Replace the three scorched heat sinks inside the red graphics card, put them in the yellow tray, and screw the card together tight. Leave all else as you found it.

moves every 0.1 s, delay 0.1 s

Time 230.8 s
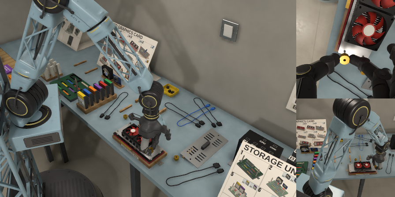C538 R503728451500600500551500586016t500477675i530595677m500516677r470596675e429571468

R501505500
R500505501
R499505501
R500505500
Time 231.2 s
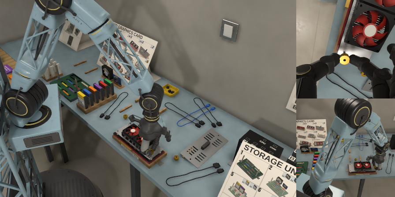C538 R503731452500600500551500586016t500477675i530595677m500516677r470596675e431572467

R500505500
R500505500
R500505500
hold
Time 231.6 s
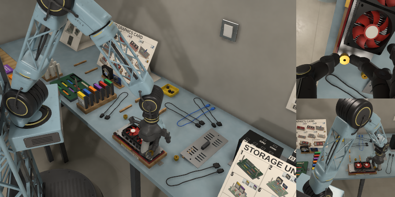C538 R503733452501600500551500586016t500477675i530595677m500516677r470596675e433573467

hold
R500500500
hold
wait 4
R501501500500519500500
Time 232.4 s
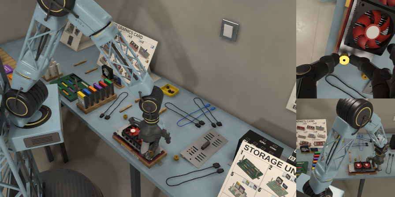C538 R503733451501600500551500586015t500477675i530595677m500515677r470596675e432573467

R502501500500539500500
R502501500500547500500
R501501499501547500500
R501501499501547500500
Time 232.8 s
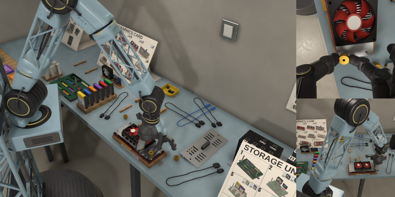C538 R503733451500600500588500548015t500476676i530595677m500515677r470596675e434573471

R501501499500545500500
R500499499500528500500
R500497500500510500500m500492498r500499501
R500497500
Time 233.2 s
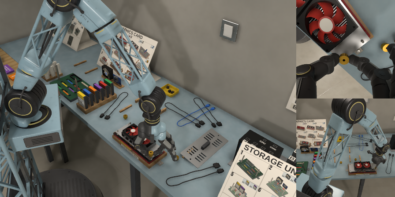C538 R503733451500600500600500499016t500476676i530595677m500515677r470596676e435573477

hold
hold
R500498500t500506498m500494497
R500497500t500502499m500498499
Rt500499500m500501500
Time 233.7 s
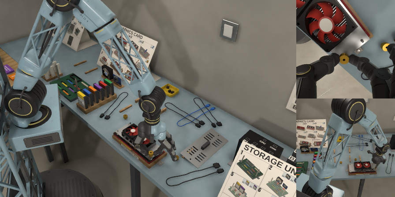C538 R503733451500600500600500499016t500476676i530595677m500515678r470595676e435573477

R501497500
R501492500t500499500m500501500
R502485500500496500500m500500499
R509483501500484500500t500499500m500502500
